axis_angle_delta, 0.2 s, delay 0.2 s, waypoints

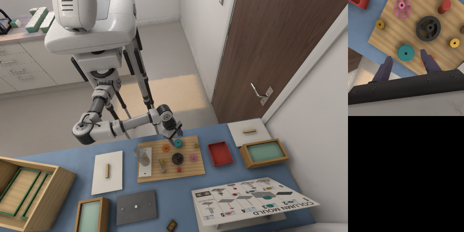R 589 343 88, 21 20 -96, 70 -71 0, 66. Base. Camera 984 314 932, -55 3 -83, 15 99 -5

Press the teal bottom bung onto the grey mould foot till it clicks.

position: -0.3 0.5 -1.6; rotation: 0.13 -0.31 0.94 0.7
base: -0.1 0.0 0.0
